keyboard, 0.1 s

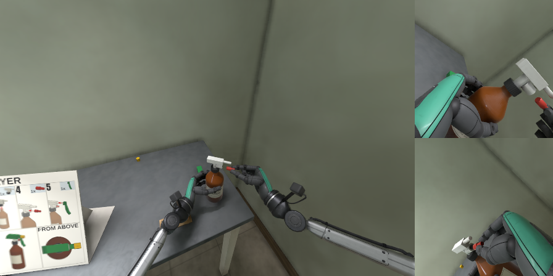R 99 388 363, -92 0 39, 39 0 92, 0, tips 15 37 124, 16 56 126, 6 45 64, -10 42 58, -22 41 52. L 25 476 387, 93 8 36, 36 0 -93, 66, tips 15 -7 124, 21 -88 125, 4 -88 125, -12 -89 122, -27 -84 109. Base. Camera 1444, 0 56 83, 100 0 0

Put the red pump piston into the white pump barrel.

R> a2 w2 q1 L> x15
